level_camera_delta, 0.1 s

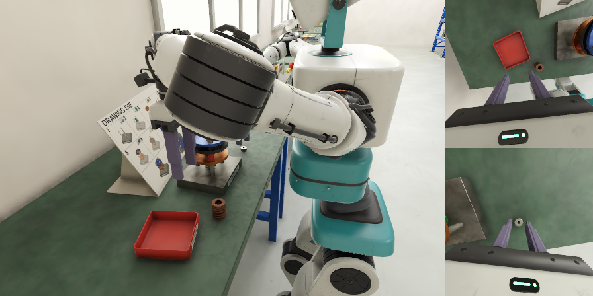R 62 502 1011, 0 100 0, 65 0 76, 38. L -102 328 537, 0 100 0, 35 0 94, 54. Base. Camera 1394, -2 47 88, 100 5 0

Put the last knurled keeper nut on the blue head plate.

R502500498 L500500500 B500500500
